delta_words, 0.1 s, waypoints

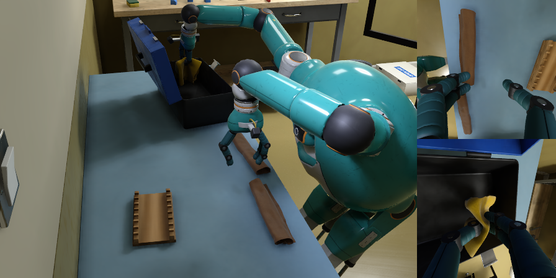R -99 633 1719, -12 92 37, -29 -39 87, 0, tips 0 -9 146, 12 4 148, -12 5 147. L 90 619 947, 0 100 0, -98 0 -20, 57, tips 0 38 146, 12 -37 147, -12 -36 147. Base. Camera 788, 0 51 86, 100 0 0

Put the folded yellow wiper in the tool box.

R right 5 down 20 near 10 tipaway 3 tipleft 1 open 1t500524486i500480490m500483490 L left 1 tipaway 0 open 1t500500500i500500500m500500500 B500500500
